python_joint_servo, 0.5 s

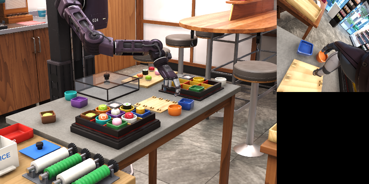R joints 57 19 -67 69 24 -70 65, 629 -89 82, 0 0 -100, 97 -25 0, 65, tips 13 0 104, 20 78 105, 5 78 105, -8 34 55, -18 33 50. Torso joints 750. Base. Camera 1510 -1387 607, -60 73 -32, 78 63 -1
arm.servo_j([0.986, 0.335, -1.164, 1.204, 0.416, -1.222, 1.130])
arm.gripper.move(0.065)
arm.move_thumb(0.013, 0.000, 0.104)
arm.move_index(0.020, 0.078, 0.105)
arm.move_middle(0.005, 0.078, 0.105)
arm.move_ring(-0.008, 0.034, 0.055)
arm.move_little(-0.018, 0.033, 0.050)
torso.move(0.750)
base.move(0.000, 0.000, 0.000)

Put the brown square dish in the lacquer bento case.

arm.servo_j([0.963, 0.512, -1.137, 1.445, 0.493, -1.243, 1.044])
arm.move_index(0.021, 0.079, 0.105)
arm.move_middle(0.005, 0.079, 0.105)
arm.move_little(-0.017, 0.033, 0.049)
